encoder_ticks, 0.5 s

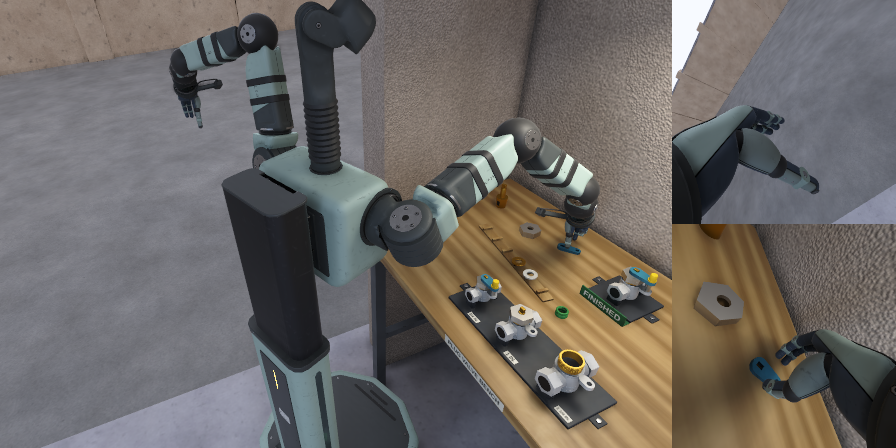R joints 115 4 -28 77 -33 1 -7, 626 -323 35, 1 -2 -100, 99 17 0, 32, tips 12 17 104, 20 62 105, 5 62 105, -8 34 56. L joints 167 10 -115 111 -43 -23 -7, 74 630 319, 0 3 -100, -31 -95 -2, 81, tips 13 10 103, 18 -89 104, 3 -89 105, -11 -90 102. Torso joints 718. Base. Camera -453 -621 810, 52 62 -58, 73 -68 -7
3352,2099,1726,2926,1668,2062,1971,32,12,17,104,20,62,105,5,62,105,-8,34,56,3951,2164,740,3312,1563,1789,1966,81,13,10,103,18,-89,104,3,-89,105,-11,-90,102,718,0,0,2048

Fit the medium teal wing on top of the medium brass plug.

3316,2100,1740,2910,1687,2083,1979,31,12,18,104,20,61,105,5,60,105,-8,34,56,3951,2164,740,3312,1563,1789,1966,81,13,10,103,18,-89,104,3,-89,105,-11,-90,102,718,0,0,2048
